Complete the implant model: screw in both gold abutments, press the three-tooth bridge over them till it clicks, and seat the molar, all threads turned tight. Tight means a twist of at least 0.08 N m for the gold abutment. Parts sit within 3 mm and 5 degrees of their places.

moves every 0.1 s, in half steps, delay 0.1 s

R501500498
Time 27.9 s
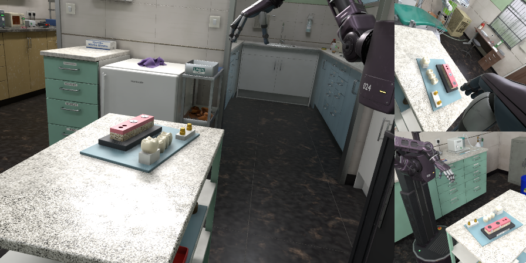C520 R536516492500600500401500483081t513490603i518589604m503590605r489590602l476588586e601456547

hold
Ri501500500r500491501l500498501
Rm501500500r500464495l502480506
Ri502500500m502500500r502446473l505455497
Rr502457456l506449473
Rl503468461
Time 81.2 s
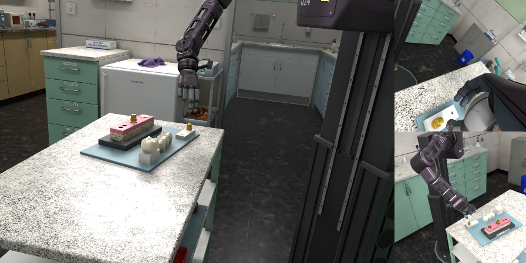C520 R498571492501600492515492402028t512519604i520560605m505560605r492534555l482532550e523474537

hold
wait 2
R500500497
R498500496
hold
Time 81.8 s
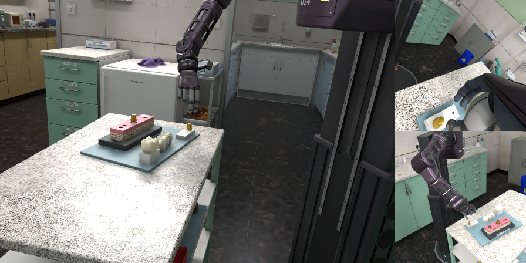C520 R498571492501600492515492402028t512519604i520560605m505560605r492534555l482532550e522474537

R498498496
hold
hold
hold
R500514500
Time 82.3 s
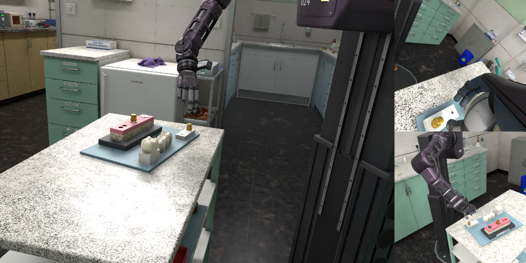C520 R498571492501600492515492401028t512519604i520560605m505560605r492534555l482532550e522474536

R500530500
R501546498
R501550498
R501546498
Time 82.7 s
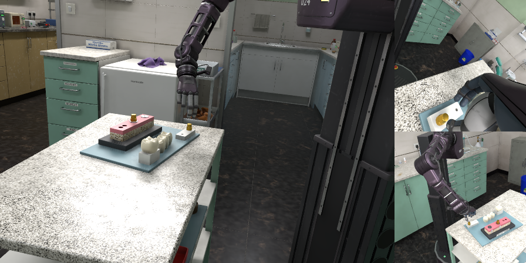C520 R498576492501600491515491402028t512519604i520560605m505560605r492534555l482532550e519477534

R501534498
R501518498
hold
hold
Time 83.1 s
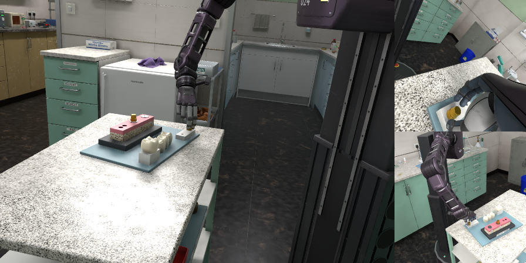C520 R498584492501600491515491402028t512519604i520560605m505560605r492534555l482532550e515482531

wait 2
Rt501504500i500496500m500495500
hold
Rm500495500
Rt500503500i500496500m500495500
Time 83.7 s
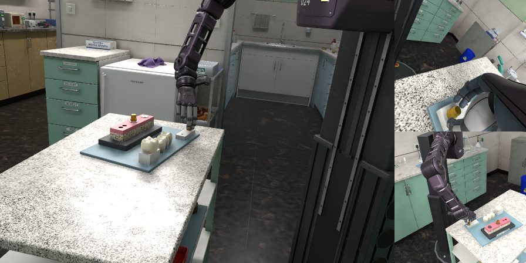C520 R498584492501600492515492401021t513522604i520556605m505556605r492534555l482532550e515482531

Rm500495500
Rt500503500i500496500m500495500
Rt500503500i500496500m500495500
Rt500503500i500496500m500495500
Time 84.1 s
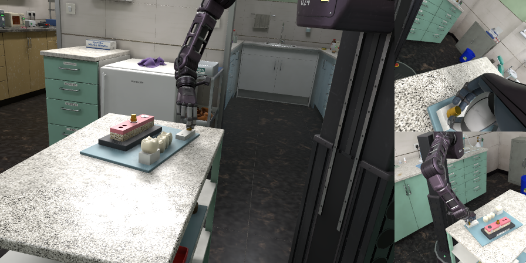C520 R498584492501600492515492401015t513524604i520553605m505550605r492534555l482532550e515482531

Rt500503500i500496500m500495500
Rt500498500i500496500m500500499
Ri500496500m500501499
Ri500495500
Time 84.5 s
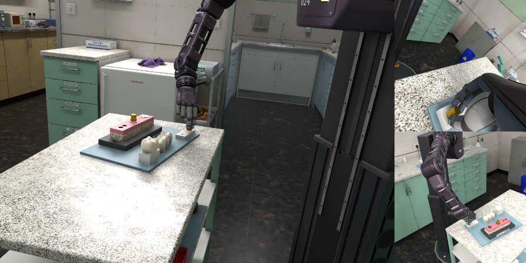C520 R498584492501600492515492401011t513524604i520548605m505548605r492534555l482532550e515482531

Rt500505499i499499499m500497499
Rt501510498i498498498m500494498r500500498l500501499
R500496497t500508499i499499499m500495499l501500498
R500480497t500508498i499497499m499495498r500500497l501500498
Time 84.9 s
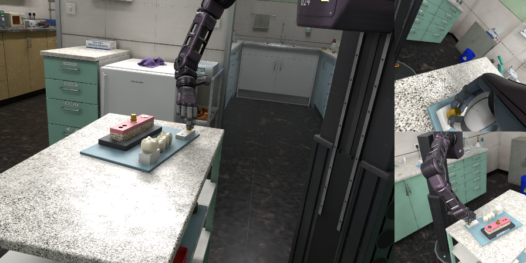C520 R498584492501600492515492401009t513525604i520547605m506548605r492534555l482532550e515482531

R501460498502494501500t500509498i499496499m499494498l501500498
R501438496506468502500t500510497m499493497r500500498l500500498
R498428493515436504500i499495498r500500498l500500498e506470509
R480436493517408508500t501511497m500492496r500500498l500500498
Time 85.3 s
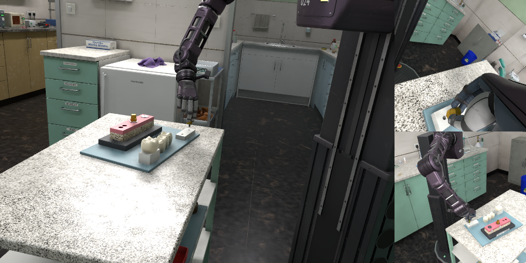C520 R498577492501600493523493403008t513526604i519547605m505548606r492534552l483533547e517477533

R461452496516392509500t501512496r500500498
R442472491508382506500t501514496i499495498m499491496r500500498l500501498
R433492490504382501500m499490495r500500498
R428500489503380500500e405512409
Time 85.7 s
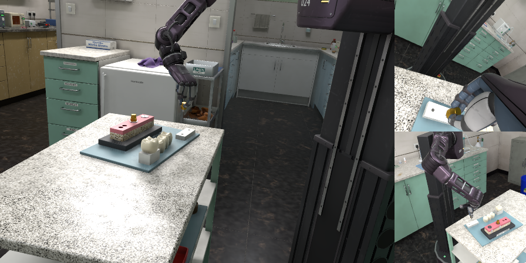C520 R489566491496600501586504450007t513527604i519546605m505547606r492534549l482533544e505476525

R428502489500380500500r499501499l500501499e417506408
R428502489500380500500t500514495
R431502489502380497500
R432502487508388489500r500501499l500501499e443498400
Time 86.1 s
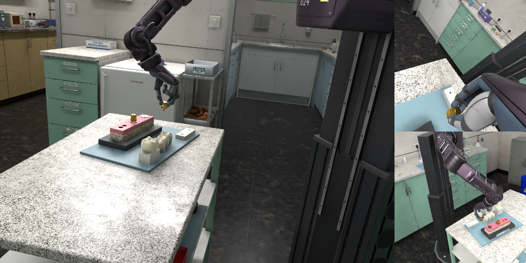C520 R474567490497600498595504530007t513527604i519546605m506547606r491535548l482534543e491477507

R437504488515402484500e443492385
R451506488512434487500e461496408
R473510492508466493500e483508450
R492508497t500511497i500497499r500501500e494512481
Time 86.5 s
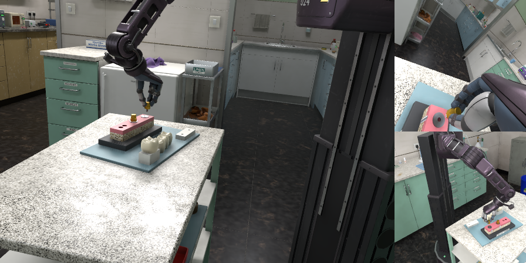C520 R464568488505600505565493576007t513527604i519546605m506548606r492535547l482535542e483477492

Rt500509497i500498499m499491495e499504494
hold
hold
hold
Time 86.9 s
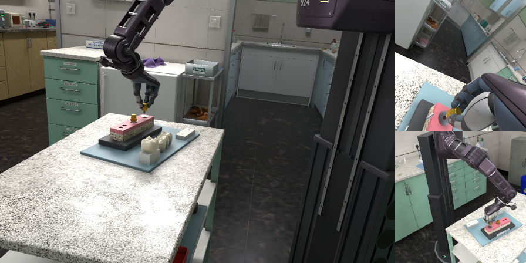C520 R463569488505600506561492579008t513526604i520546604m505547606r492536547l482535542e483478490

hold
hold
R504498501
hold
